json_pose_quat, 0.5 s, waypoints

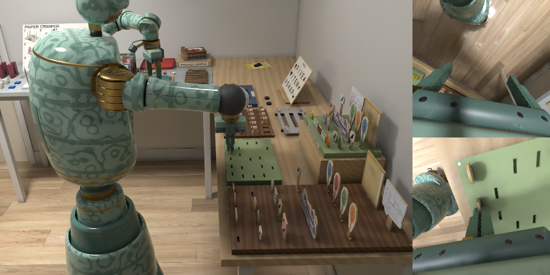R 488 -127 20, 0 0 -100, 91 -42 0, 3. L 319 222 221, 0 0 -100, 0 100 0, 110. Base. Camera -122 -1271 748, 36 81 -47, 91 -42 -2
{"right": {"position": [0.488, -0.127, 0.020], "rotation": [0.000, 0.843, 0.539, 0.001], "gripper": 0.003}, "left": {"position": [0.319, 0.222, 0.221], "rotation": [0.000, 0.000, -1.000, 0.000], "gripper": 0.110}, "base": [0.000, 0.000, 0.000]}

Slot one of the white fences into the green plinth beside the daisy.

{"right": {"position": [0.487, -0.127, 0.016], "rotation": [0.001, 0.842, 0.539, 0.001], "gripper": 0.018}, "left": {"position": [0.319, 0.222, 0.220]}}
